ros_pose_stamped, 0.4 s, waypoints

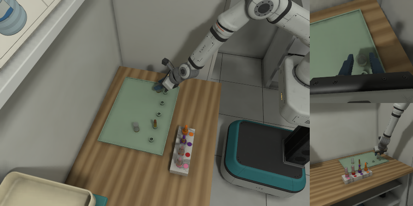R 725 123 814, 64 -12 -76, -20 -98 -1, 38. Camera 513 875 1713, 18 -57 -80, -96 -28 -1
pose: {position: {x: 0.7252, y: 0.1226, z: 0.8136}, orientation: {x: 0.934, y: -0.094, z: 0.344, w: 0.032}}
gripper: {position: 0.0379}

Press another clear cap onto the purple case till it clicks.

pose: {position: {x: 0.7257, y: 0.1226, z: 0.8026}, orientation: {x: 0.934, y: -0.093, z: 0.344, w: 0.031}}
